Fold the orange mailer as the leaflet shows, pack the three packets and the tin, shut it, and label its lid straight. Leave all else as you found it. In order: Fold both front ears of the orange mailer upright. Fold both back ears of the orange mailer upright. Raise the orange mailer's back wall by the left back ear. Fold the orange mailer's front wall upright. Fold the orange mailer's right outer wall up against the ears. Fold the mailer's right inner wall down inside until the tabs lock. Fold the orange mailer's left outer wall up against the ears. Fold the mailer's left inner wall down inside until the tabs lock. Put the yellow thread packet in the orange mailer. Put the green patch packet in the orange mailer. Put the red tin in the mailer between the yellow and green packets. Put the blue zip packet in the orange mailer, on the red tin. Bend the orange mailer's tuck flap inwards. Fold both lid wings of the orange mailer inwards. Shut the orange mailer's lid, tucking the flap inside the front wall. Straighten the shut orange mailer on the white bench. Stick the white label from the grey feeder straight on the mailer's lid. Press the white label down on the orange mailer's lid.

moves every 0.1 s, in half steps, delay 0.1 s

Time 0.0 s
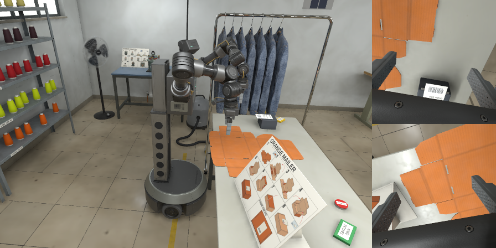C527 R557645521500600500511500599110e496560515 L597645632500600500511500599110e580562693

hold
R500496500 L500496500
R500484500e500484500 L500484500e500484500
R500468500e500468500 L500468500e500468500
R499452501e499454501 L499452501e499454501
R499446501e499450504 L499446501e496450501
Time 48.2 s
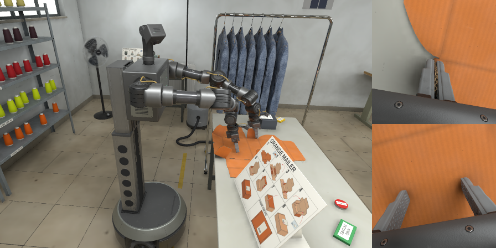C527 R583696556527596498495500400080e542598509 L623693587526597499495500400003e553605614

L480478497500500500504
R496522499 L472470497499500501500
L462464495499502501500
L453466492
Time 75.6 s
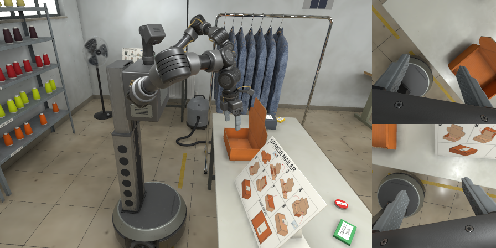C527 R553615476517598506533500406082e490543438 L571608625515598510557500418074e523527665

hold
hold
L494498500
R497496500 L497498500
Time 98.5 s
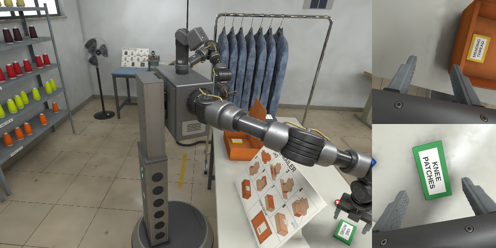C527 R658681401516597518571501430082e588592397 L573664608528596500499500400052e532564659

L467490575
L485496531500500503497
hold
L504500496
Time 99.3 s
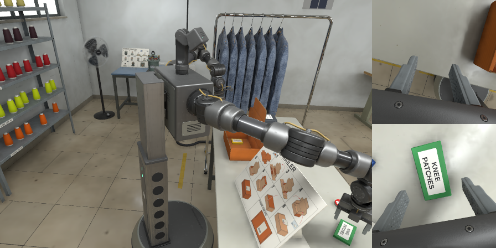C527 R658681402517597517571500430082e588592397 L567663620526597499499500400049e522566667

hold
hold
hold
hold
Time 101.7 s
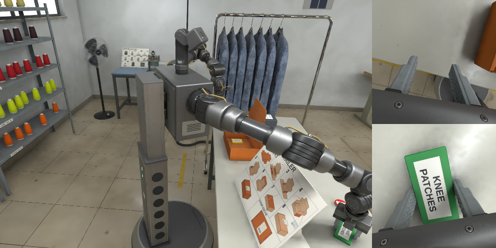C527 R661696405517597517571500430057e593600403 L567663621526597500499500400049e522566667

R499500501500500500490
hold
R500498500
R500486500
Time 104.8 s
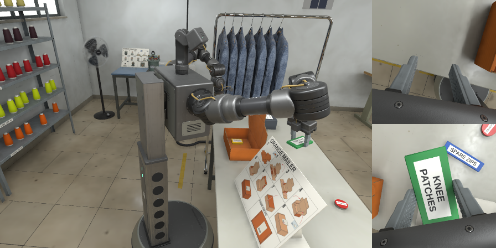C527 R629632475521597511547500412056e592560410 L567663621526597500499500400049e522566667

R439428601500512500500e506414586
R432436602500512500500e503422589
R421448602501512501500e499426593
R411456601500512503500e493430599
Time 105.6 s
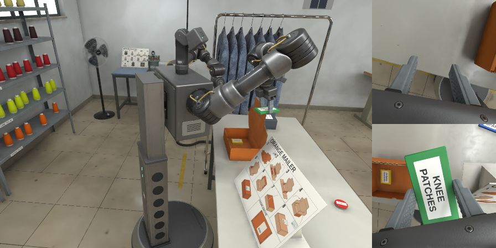C527 R596611516523597507530500405056e589526452 L567663621526597500499500400049e522566667

R404476594500512503500e460452614
R413488588500512503500e472472611
R433514574500512500500e487494602
R455542557500512500500e502512593
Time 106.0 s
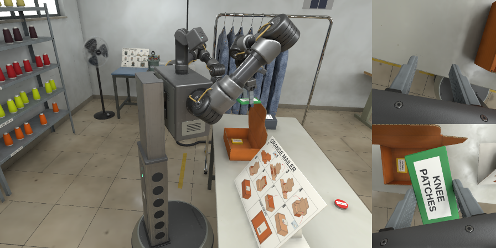C527 R579608533523597505522499402056e583519474 L567663621526597500499500400049e522566667

R484576535501512501500e522532582
R507602518501512501500e540552575
R521624505503512500500e554572570
R528634500501512499500e557588570
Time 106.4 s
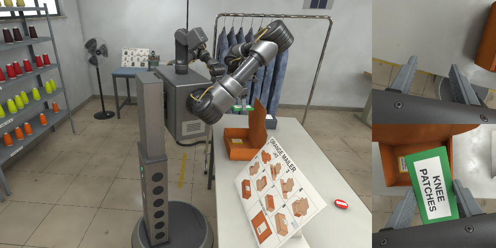C527 R578627538523597503513500401056e590528490 L567663621526597500499500400049e522566667

R530638499501512499500e557600567
R530638499501514499500e554608562
R531636498501514499500e550616552
R530634496500512497500e543616544
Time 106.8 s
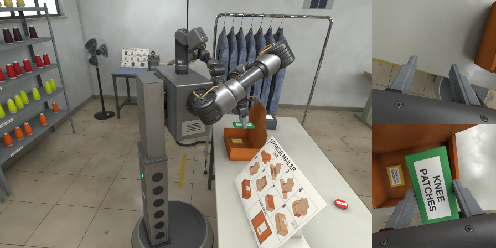C527 R584654538524597501504500400056e601549502 L567663621526597500499500400049e522566667

R524624496500508497500e535612536
R518612496501506499500e525600526
R511602497
R504596499500502500500
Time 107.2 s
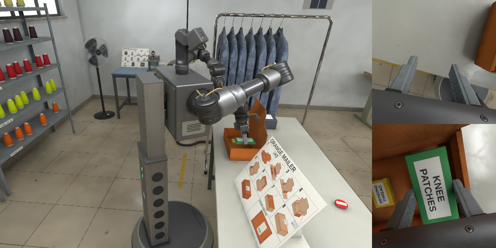C527 R588677538524597500499500400056e606570508 L567663621526597500499500400049e522566667

R501592499
R500584500
R500562500
R500536500501500499510
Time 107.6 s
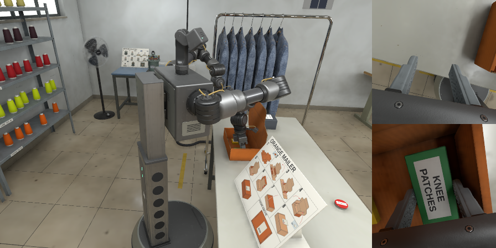C527 R588694538524597500499500400056e608586510 L568663621526597500499500400049e522566667

hold
R499504499500500500511
hold
hold
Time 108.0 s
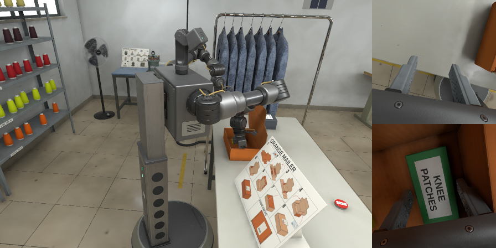C527 R588696538524597500499500400067e608587511 L567663621526597500499500400049e522566667

hold
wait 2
R499476499
R499450499e496450499
R499426499e492426497
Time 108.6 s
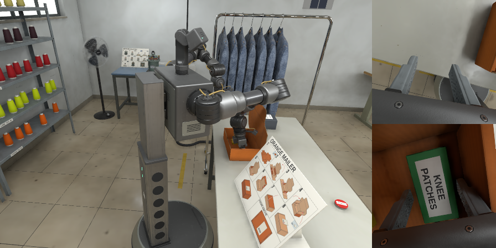C527 R588693538524597500499500400067e608586510 L568663621526597499499500400049e522566667

R497414500
R500404500
R500398500
R490386498
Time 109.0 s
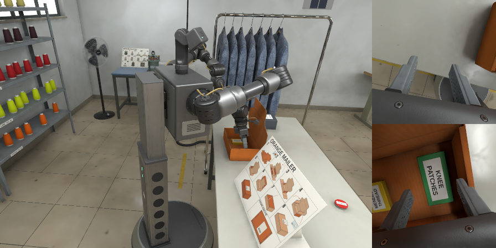C527 R588673538524597500499501400067e606566507 L567663621526597499499500400049e522566667

R479374495
R473364493e455378460
R473362493e448378450
R473364493e444386443
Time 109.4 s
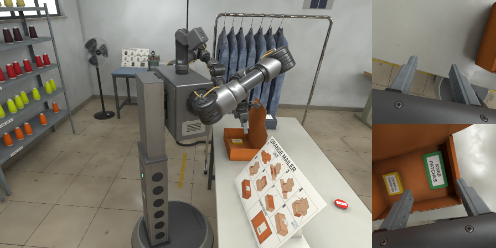C527 R584647536525597500499501400067e598543499 L567663621526597499499500400049e522566667

R475366494499498501503e444398437
R477372491e444412431
R483380486e449426427
R500406475e466450425
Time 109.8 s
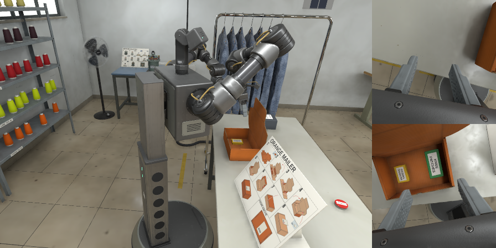C527 R579621534525597500500500400070e587525485 L567663621526597499499500400049e522566667

R520432461e484470421
R547474443e510498418
R567504429
R583526416
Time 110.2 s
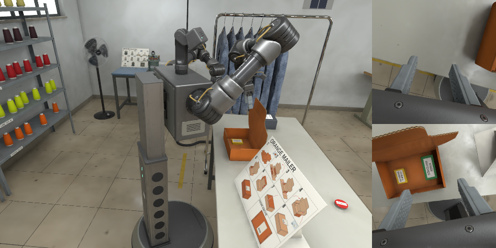C527 R587614524524597500500500400070e588523469 L567663621526597499499500400049e522566667

R590538409e539546403
R593544406e522538403
R592544408e518542404
R592542408e520554405
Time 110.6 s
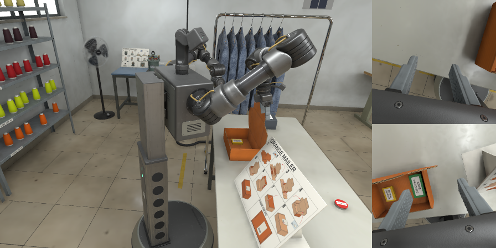C527 R605622506523597500500500400070e594531449 L567663621526597499499500400049e522566667

R593544409500502497503e520562408
R596546409e514566411
R594550411e510566418
R592556411e508566428
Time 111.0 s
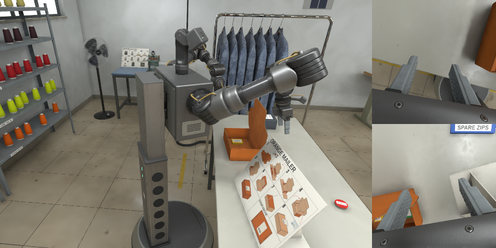C527 R623631488524597500499500400073e597544431 L568663621526597500499500400049e522566667

R587562415
R586570419
R584578420
R584582423e510578462
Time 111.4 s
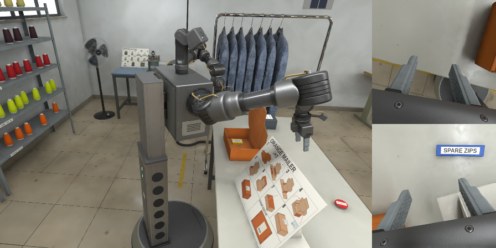C527 R640644472524597500499500400073e599558420 L567663621526597500499500400049e522566667

R583584425e510592462
R582584423e510590470
R582586423500500497503e509580480
R583586425e510572490
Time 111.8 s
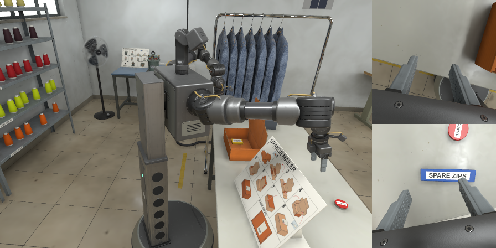C527 R656661457523597500499500400073e601575415 L567663621526597500499500400049e522566667

R582584426e516566504
R580584425e520558517
R576580429e522556526
R553552454e518538524
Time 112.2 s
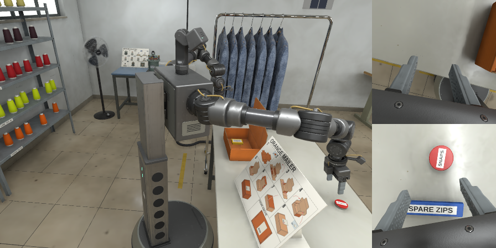C527 R671678443523597500499500400076e604587417 L567663621526597500499500400049e522567667

R524518482
hold
R500496503
hold
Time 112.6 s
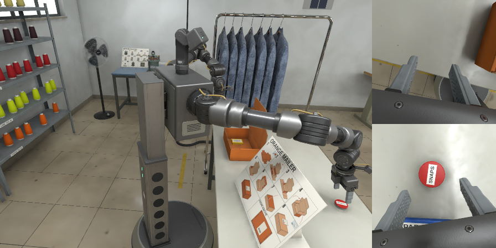C527 R674680440524597500499500400076e605588418 L567663621526597500499500400049e522566667

hold
hold
R503502503
hold
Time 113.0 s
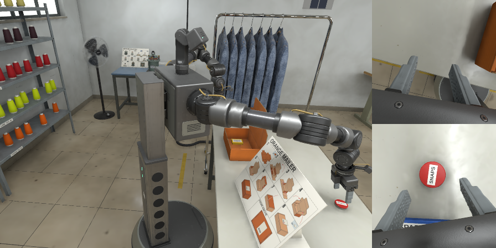C527 R674681440525597500499500400076e605589419 L568663621526597500499500400049e522566667

R501500501
hold
hold
R506528500499500501500
R514556500
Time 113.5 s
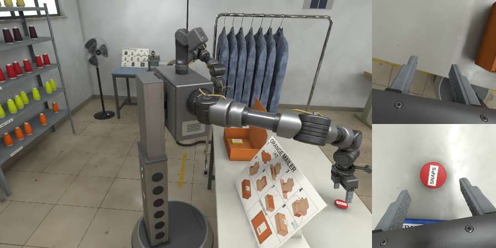C527 R675681440525597500499500400076e605589419 L568663621526597500499500400049e522566667

R517572500
R517566500500500500492
R511548500
R506526500
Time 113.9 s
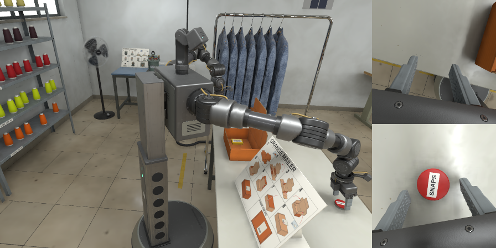C527 R678694441523597500499500400076e609598426 L568663621526597500499500400049e522566667

R501510499
hold
hold
R500500500500500500490
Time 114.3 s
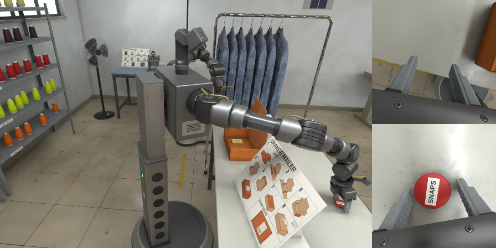C527 R678697441524597500499500400068e609599427 L567663621526597500499500400049e522566667

hold
R500498500500500500491
hold
R500500500500500500490
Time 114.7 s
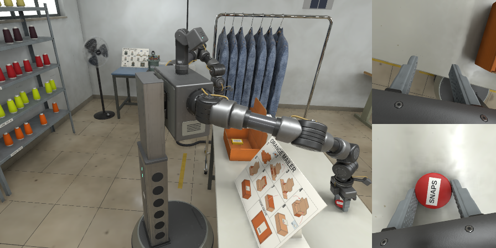C527 R678697440524597500499500400051e609599427 L567663621526597500499500400049e522566667

hold
hold
hold
R500496500
R500486500
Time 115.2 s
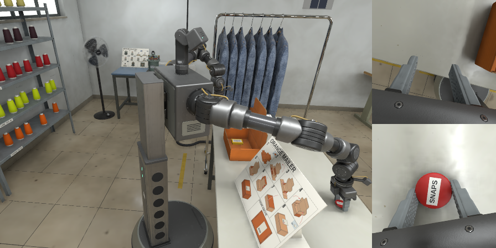C527 R679697441524597500499500400050e609599427 L567663621526597500499500400049e522566667

R500476500
R499468501
R499468501
R500480500
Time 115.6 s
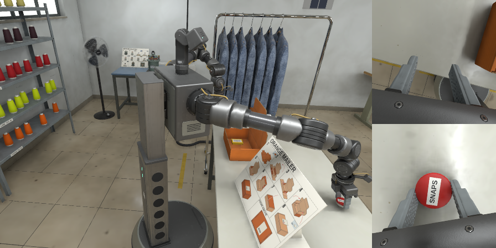C527 R678691441524597500499500400050e609596425 L567663621526597500499500400049e522566667

R500492500
hold
hold
hold
hold
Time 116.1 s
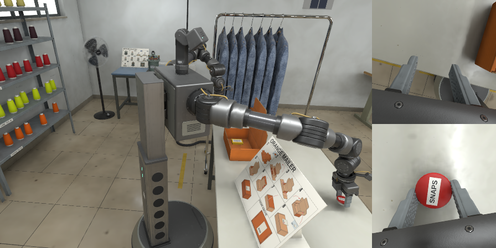C527 R679690441524597500499500400050e609595425 L567663621526597500499500400049e522566667

R497498500
R497498500
hold
hold
R468464531
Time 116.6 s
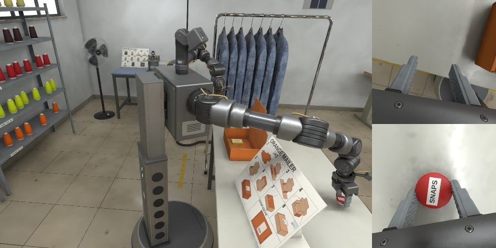C527 R678690440524597500499500400050e609595425 L567663621526597500499500400049e522566667

R440428561
R421404580e475440460
R418406580e483440480
R420408581
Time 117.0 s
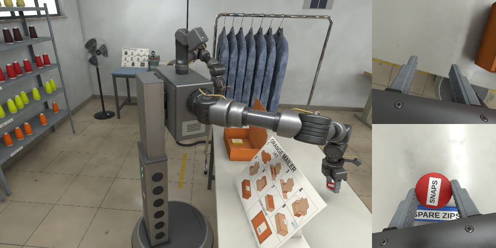C527 R665675454525597500499500400050e604585418 L567663621526597500499500400049e522566667

R421410580
R421408580
R420408581e501436524
R418406582e501416538
